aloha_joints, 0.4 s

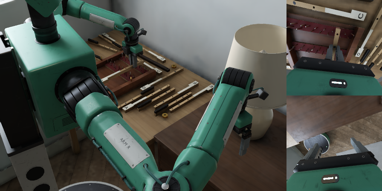R joints 19 88 -6 120 -85 102 -149, 416 -479 1058, 0 0 -100, 0 -100 0, 110. L joints 77 64 -95 112 -102 77 -120, 508 336 856, 0 0 -100, 17 -98 0, 11. Torso joints 638. Base. Camera -146 -1037 1824, 36 71 -61, 87 -49 -5
[1.351, 1.109, -1.663, 1.955, -1.773, 1.342, -2.094, 0.10, 0.335, 1.536, -0.112, 2.101, -1.485, 1.780, -2.595, 1.00, 0.638, 0.000, 0.000, 0.000]

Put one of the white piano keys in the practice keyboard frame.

[1.338, 1.106, -1.667, 1.948, -1.783, 1.330, -2.094, 0.00, 0.335, 1.537, -0.112, 2.101, -1.484, 1.778, -2.596, 1.00, 0.638, 0.000, 0.000, 0.000]
